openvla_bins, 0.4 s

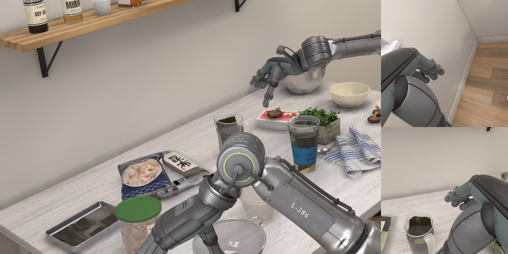R 220 -110 1987, -49 78 39, -17 -52 84, 114, tips 18 -13 147, 25 124 148, 5 125 149, -15 125 145, -33 123 122. L -8 254 1120, 10 92 39, 99 -9 -6, 114, tips 18 13 147, 25 -124 148, 5 -124 149, -15 -125 145, -33 -123 122. Camera 935, -10 -92 -39

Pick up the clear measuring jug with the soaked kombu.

114 151 154 118 168 168 255 128 128 128 128 128 128 128 128 128 128 128 128 128 128 128 128 128 128 128 128 128 255 128 128 128 128 128 128 128 128 128 128 128 128 128 128 128
